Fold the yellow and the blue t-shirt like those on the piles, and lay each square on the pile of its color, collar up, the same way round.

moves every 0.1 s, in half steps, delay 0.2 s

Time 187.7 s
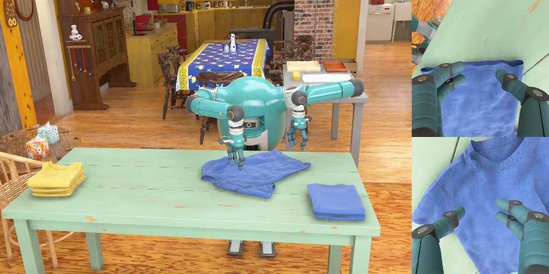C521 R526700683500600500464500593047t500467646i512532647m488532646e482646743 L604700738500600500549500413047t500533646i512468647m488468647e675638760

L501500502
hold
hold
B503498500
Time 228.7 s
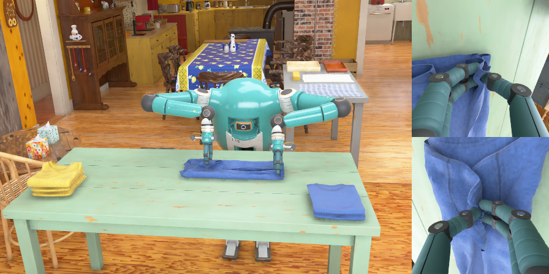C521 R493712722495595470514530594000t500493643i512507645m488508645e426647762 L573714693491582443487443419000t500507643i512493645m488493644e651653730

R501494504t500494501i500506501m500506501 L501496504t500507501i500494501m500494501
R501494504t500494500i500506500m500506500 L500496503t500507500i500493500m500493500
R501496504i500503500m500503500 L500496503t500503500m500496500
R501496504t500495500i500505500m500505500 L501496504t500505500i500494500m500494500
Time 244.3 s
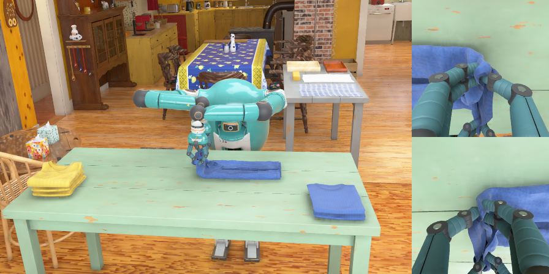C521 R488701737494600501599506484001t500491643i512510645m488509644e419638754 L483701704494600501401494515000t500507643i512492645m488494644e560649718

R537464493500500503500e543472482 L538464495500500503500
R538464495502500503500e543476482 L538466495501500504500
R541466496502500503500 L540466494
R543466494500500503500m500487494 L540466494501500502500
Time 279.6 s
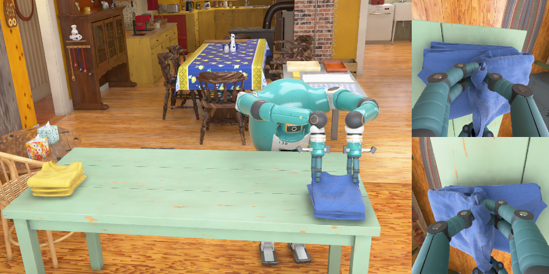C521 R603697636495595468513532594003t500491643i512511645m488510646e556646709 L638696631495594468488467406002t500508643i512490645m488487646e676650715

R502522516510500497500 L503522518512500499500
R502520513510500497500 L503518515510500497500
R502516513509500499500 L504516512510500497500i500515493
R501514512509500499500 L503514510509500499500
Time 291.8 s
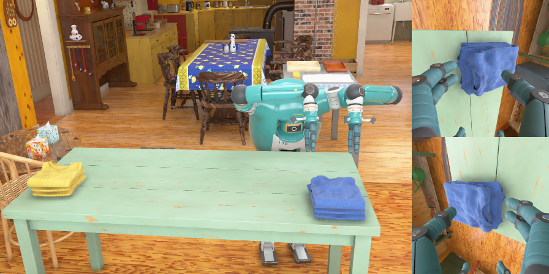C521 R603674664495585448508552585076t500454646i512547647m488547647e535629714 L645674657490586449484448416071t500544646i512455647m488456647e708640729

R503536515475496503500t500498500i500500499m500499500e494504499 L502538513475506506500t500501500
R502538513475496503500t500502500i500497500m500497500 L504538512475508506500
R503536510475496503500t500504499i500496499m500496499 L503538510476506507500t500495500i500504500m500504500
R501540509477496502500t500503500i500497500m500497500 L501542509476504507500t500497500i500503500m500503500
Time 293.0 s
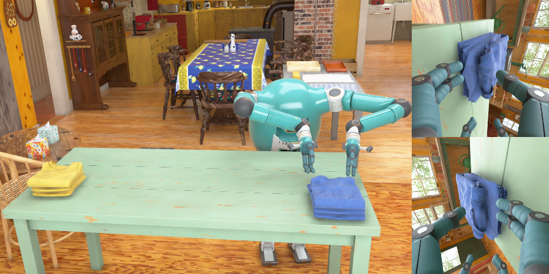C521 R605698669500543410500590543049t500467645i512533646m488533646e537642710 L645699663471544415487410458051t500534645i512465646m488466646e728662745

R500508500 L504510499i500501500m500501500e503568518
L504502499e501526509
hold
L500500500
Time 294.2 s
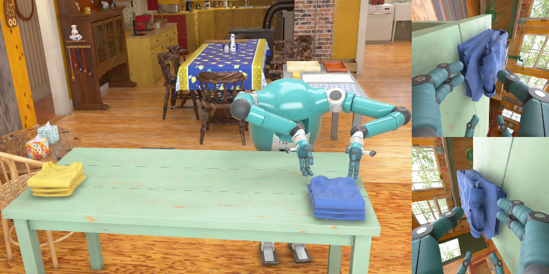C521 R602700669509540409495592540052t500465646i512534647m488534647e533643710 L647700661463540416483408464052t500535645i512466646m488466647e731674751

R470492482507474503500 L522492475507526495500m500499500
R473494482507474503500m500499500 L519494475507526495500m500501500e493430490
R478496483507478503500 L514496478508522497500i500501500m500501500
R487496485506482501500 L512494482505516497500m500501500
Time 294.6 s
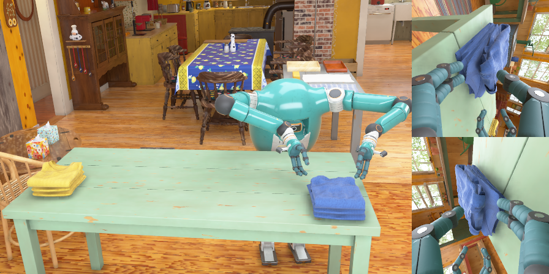C521 R596698665525545414486589543051t500465646i512534647m488534647e516639716 L652699657449546427473411463051t500534645i512466646m488467647e733662753

R490498485506484501500 L508500484505514497500
R489500481506482501500 L505502479505516497500
R487500475505478504500 L502502472504522495500
R485502469506476505500t500501500i500499500 L499502467505528494500i500501500
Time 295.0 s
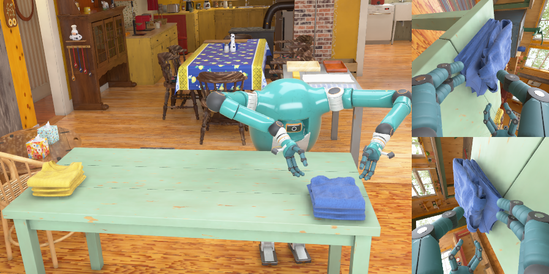C521 R593698662536549421479587545051t500466646i512534647m488533647e507637722 L655698652442550435467413463050t500534645i512467646m488467647e731652750

R485506464508474504500 L498504462505528494500
R486508459508474504500 L497508458504528495500
R487510458506474505500 L496510456504528495500
R489510456506474505500m500499500 L498512455504526492500t500498500i500501500m500502500
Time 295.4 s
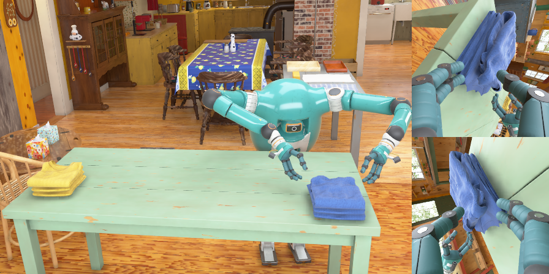C521 R591699655548554431468584544050t500466646i512533647m488533647e502635725 L654699645433555450456416468050t500534645i512467646m488467647e726660743

R492510457506476505500 L495510455503522493500t500494499i500504499m500505499
R492508464505482504500 L495510462504518495500t500498500i500501500m500502500
R494506475504486502500 L498508472502512496500t500501500m500499500
R497504485 L498504484500506497500
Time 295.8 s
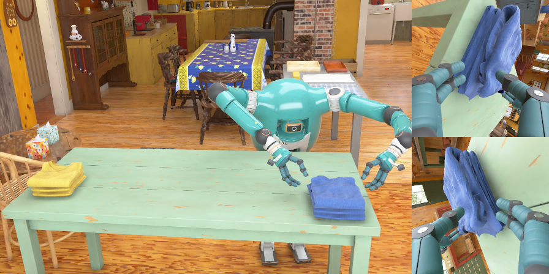C521 R589701646558559444457581541049t500466646i512533647m488533647e509627724 L653701635427559465447419475045t500531645i512469646m488470646e713666730

R501500494501498502500 L501502494
R500500500
hold
hold
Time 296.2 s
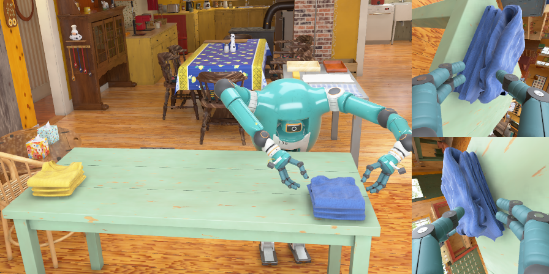C521 R588702643560561447454580540049t500466646i512533647m488532647e517623723 L653702633426560469445420476047t500533645i512469646m488468646e705667725

R505502497 L493502497
R511504495 L487504495
R516506491 L481506494
R517506490 L477506492
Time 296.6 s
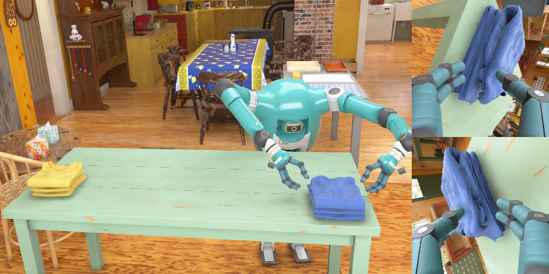C521 R589702642560561447454579540049t500466646i512533647m488532647e517623722 L652702632426560469445420476048t500533645i512469646m488468646e705667725

R517504490 L477506492
R517504490 L477506492
R516504491 L478506493
R513504494 L484506494
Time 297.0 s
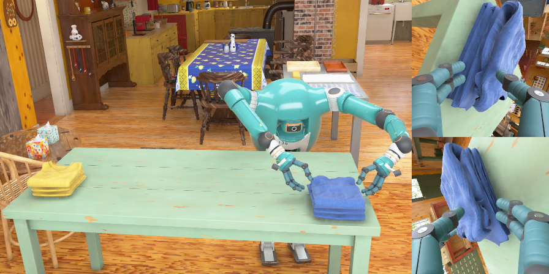C521 R593703640560561448454579540049t500466646i512533647m488532647e520624720 L647704631426560469445420476048t500533645i512469646m488468646e702668723

L490504497
R502502499 L494500499
hold
hold
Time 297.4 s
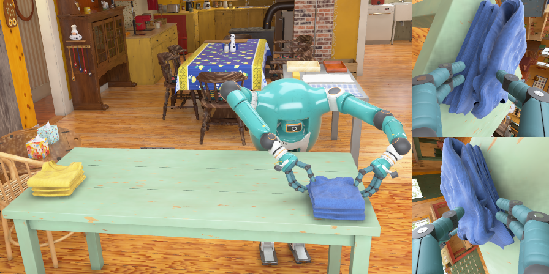C521 R594704639560561447454579540049t500466646i512533647m488532647e523625719 L645705630427560469444420476048t500533645i512469646m488467646e699668722

R502500499 Lm500502500
hold
R502502499 Lm500503500
R502504499m500500499 L496500501
R504506499 L493500500m500504500
R509508499m500501500 L490498500
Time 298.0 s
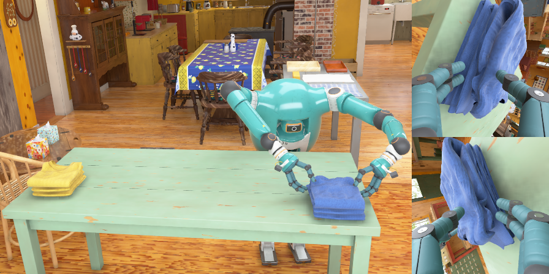C521 R595704639560561448454579540049t500466646i512533647m488532647e523625719 L644704630427560469444420476049t500533645i512469646m488466647e699668722

R510508497 L487496499m500505499
R513508498m500503502 L486498500m500507499
R518508497 L486498500
R519508496m500504502 L483498500m500510499
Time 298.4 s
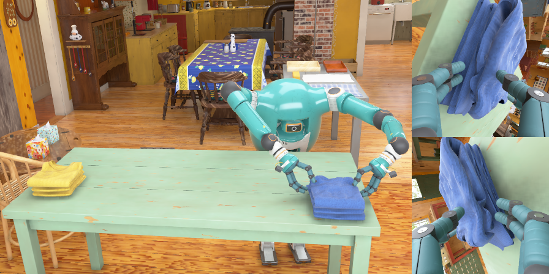C521 R595705639559561447454579540048t500466646i512533647m488530645e523626719 L643704630427561469444421476050t500533645i512469646m488463647e699668721

R522508497 L482498498
R518510495m500506503 L481498501m500511499
R514508495499500498500i500499500m500509503 L481498501m500511499
R518508495m500510502 L477498499m500512499
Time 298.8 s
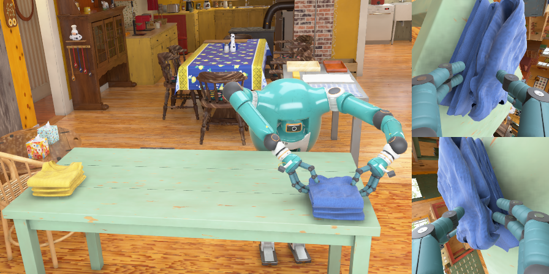C521 R598705639559561448454579540046t500466646i512533647m488527645e525626718 L642704629427561469444421476050t500533645i512469646m488464647e698667721

R518508495m500510502 L477500499m500512499
R514508495 L480500499
R512508496i500501500m500511501 L483502500
R510508497 L484500502m500507500
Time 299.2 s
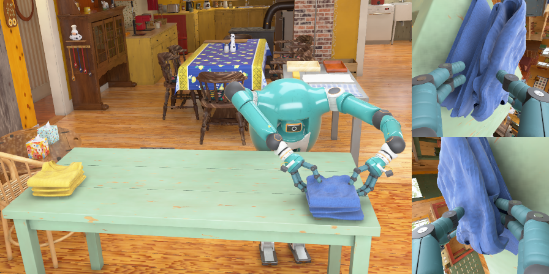C521 R600704638559561447454579540047t500466646i512531647m488529647e528626717 L639703629427561469444421476047t500533645i512469646m488470646e697667721

Rm500511501 Lm500506500
Rm500511501 L488500501
Rm500511501 Lm500506500
Rm500511501 Lm500506500
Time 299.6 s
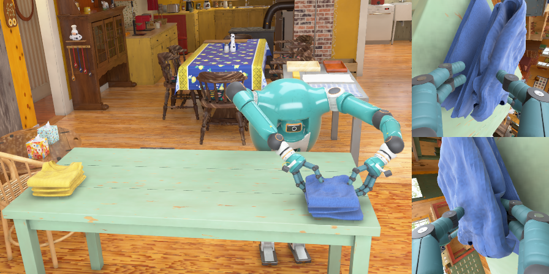C521 R602704637559561447454579540048t500466646i512532647m488530647e529626717 L638703629427561469444421476047t500533645i512469646m488470646e697667721

Rm500511501
Rm500511501 Lm500506500
R502506499m500511501 L494500499m500505500
R503504500m500511501 L497500500
R503502500m500511501 L502500499
R503500500 L504498499
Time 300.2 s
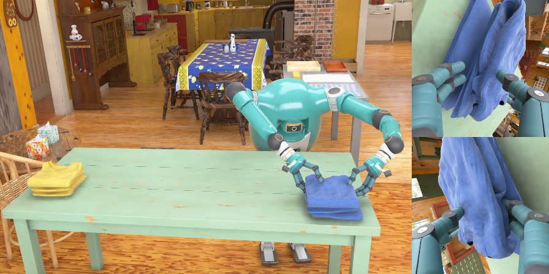C521 R602704637560561447454580540049t500466646i512532647m488533647e529626717 L638703629427561469444420476047t500533645i512469646m488469647e697667720

R502500499m500508501 Lm500504499
R500498500m500506501 L502496499m500502499
R500498500m500504501 L502496499
R502496499m500502500 L502494496m500500499
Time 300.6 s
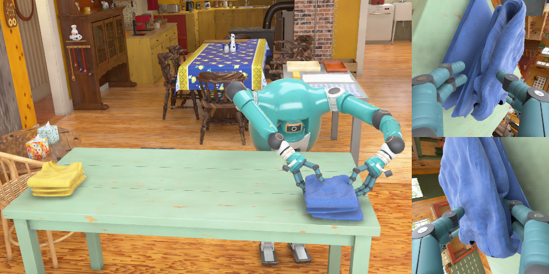C521 R602703637560561447454580540051t500466646i512532647m488537647e529625717 L639703629426560469445420476046t500533645i512469646m488471647e697667720

R502494499m500500499 L502494496m500500499
R502494499m500498500 L500492497m500499499
R502492499m500494499 L499492496m500497500
R502494499m500494500 L499492496m500497501
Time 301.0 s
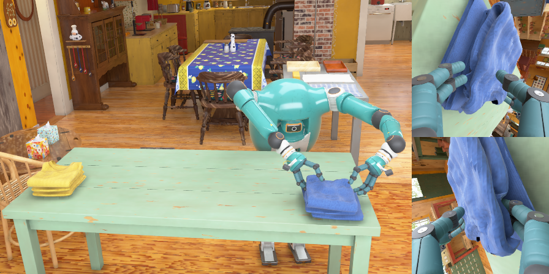C521 R602702637560561447454580540052t500466646i512532647m488539647e530624717 L639701629426560469445420476046t500533645i512469646m488472646e696667720

R502496499 L500494497
R502498499m500497500
Lm500499500
L500500500
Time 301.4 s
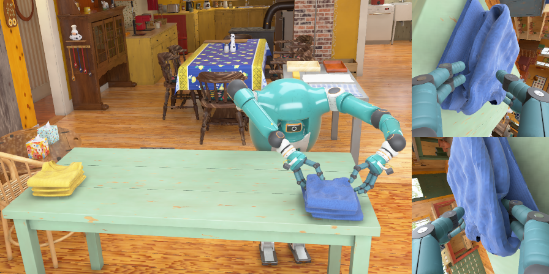C521 R603701637560560447454580540049t500466646i512532647m488533647e531623718 L639700628426560469445420476048t500533645i512469646m488468646e695666720

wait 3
R502500499
R505498497
R509496496
R514494495
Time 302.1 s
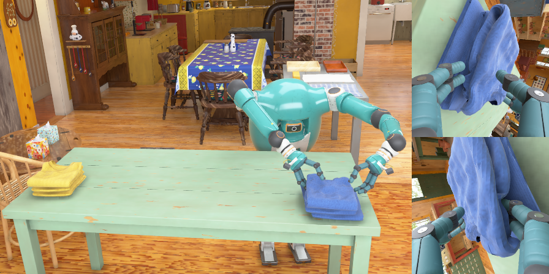C521 R603701637560560447454580540049t500466646i512532647m488533647e531623717 L639700628426560469445420476048t500533645i512469646m488468646e695666720

R514494495
R514492495
R512492496
R513490498
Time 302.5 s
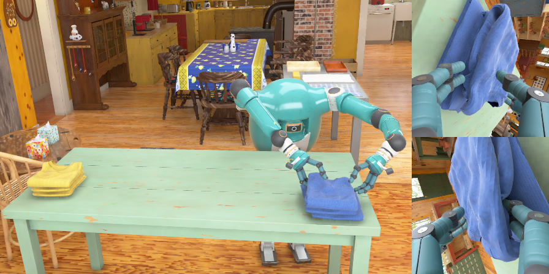C521 R605700636560560447454580540049t500466646i512532647m488533647e534623717 L639700628426560469445420476048t500533645i512469646m488468646e695666720

R513488498
R513488498
R509488499
R507486500
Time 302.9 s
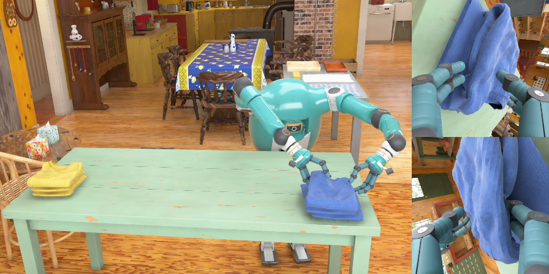C521 R608698635560560447454580540049t500466646i512532647m488533647e538621717 L639700628426560469445420476048t500533645i512469646m488468646e695666720

R506486501
R507486503
R505484504
R503486505
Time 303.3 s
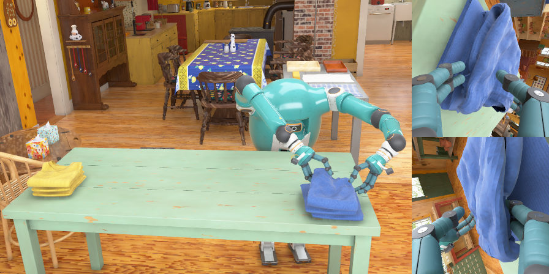C521 R610695635560561447454580540049t500466646i512532647m488533647e540619718 L639700628426560469445420476048t500533645i512469646m488468646e695666720

R502490506
R502492503
hold
hold
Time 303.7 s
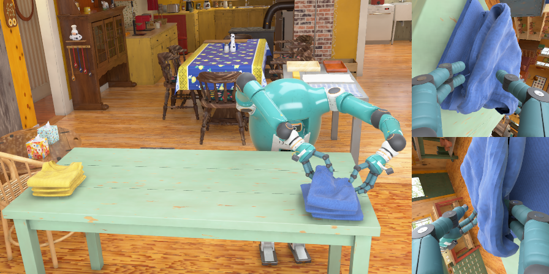C521 R611692636560561447454580540049t500466646i512532647m488533647e541616720 L639700628426560469445420476048t500533645i512469646m488468646e695666720

hold
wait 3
R497502502
R495504503
R492506503
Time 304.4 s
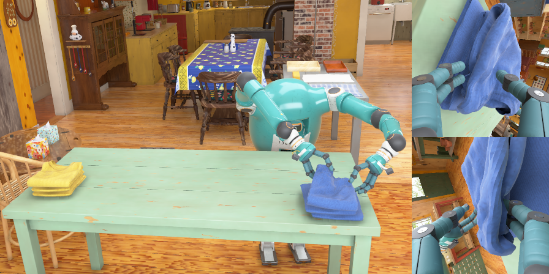C521 R611692636560561447454580540049t500466646i512532647m488533647e541616720 L639700628426560469445420476048t500533645i512469646m488468646e695666720

R491506504
R489508505
R487510506
R487510509
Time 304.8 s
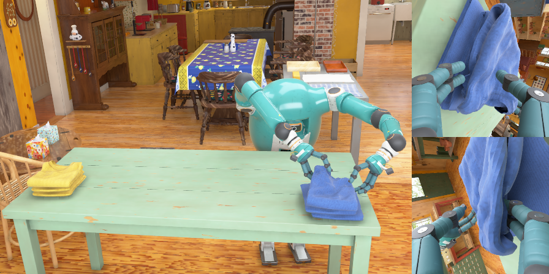C521 R609693637560560447454580540049t500466646i512532647m488533647e539616720 L639700628426560469445420476048t500533645i512469646m488468646e695666720

R489510508
R486510508
R487510509
R487508509
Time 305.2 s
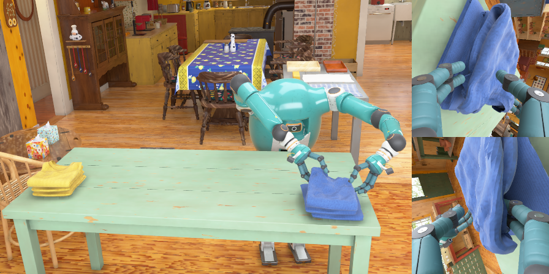C521 R606695639560560447454580540049t500466646i512532647m488533647e534618720 L639700628426560469445420476048t500533645i512469646m488468646e695666720

R486510508
R486510508
R487508509
R486506512
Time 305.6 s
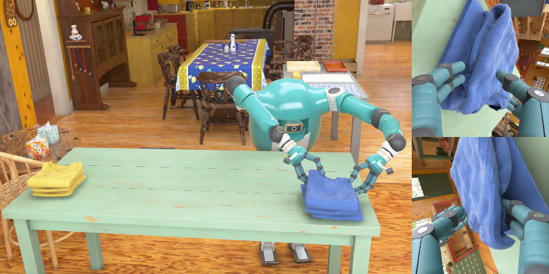C521 R603697640560560447454580540049t500466646i512532647m488533647e529620720 L639700628426560469445420476048t500533645i512469646m488468646e695666720

R488506511
R490506514
R490504514
R493502515
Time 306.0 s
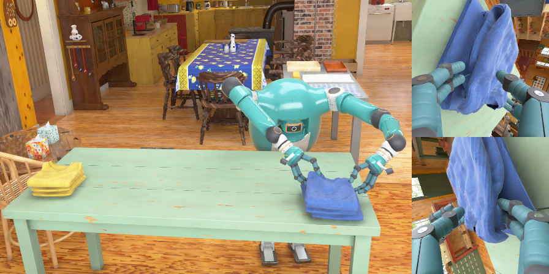C521 R600699643560560447454580539049t500466646i512532647m488533647e525621720 L639700628426560469445420476048t500533645i512469646m488468646e695666720

R496502512
R498502511
R497500507
hold
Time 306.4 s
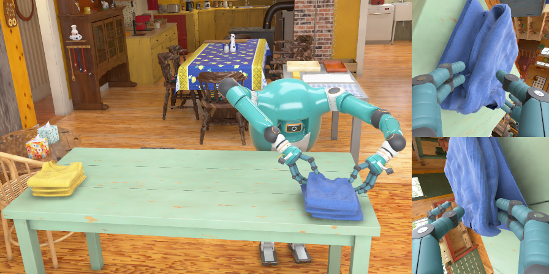C521 R599699646560560447454580540049t500466646i512532647m488533647e521622721 L639700628426560469445420476048t500533645i512469646m488468646e695666720

hold
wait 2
L501502502
L500502503
L499504506
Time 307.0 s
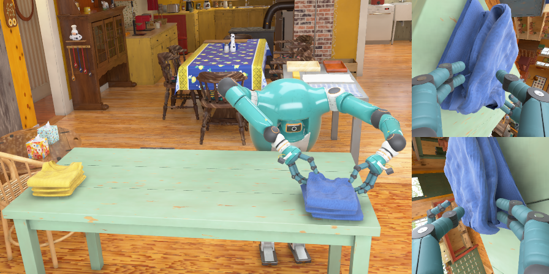C521 R599699647560560447454580539049t500466646i512532647m488533647e520622722 L639700628426560469445420476048t500533645i512469646m488468646e695666720

L500504507
L499502506
L496500505
L493500505
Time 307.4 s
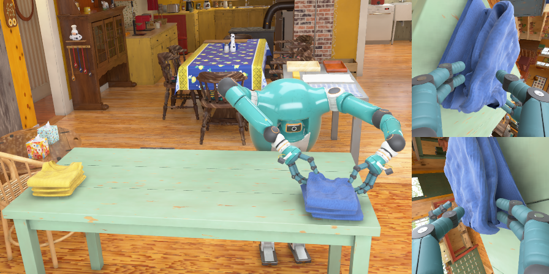C521 R599699647560560447454580539049t500466646i512532647m488533647e520622722 L639700629426560469445420476048t500533645i512469646m488468646e697666720

L491498504
L490496503
L490494503
L490494503
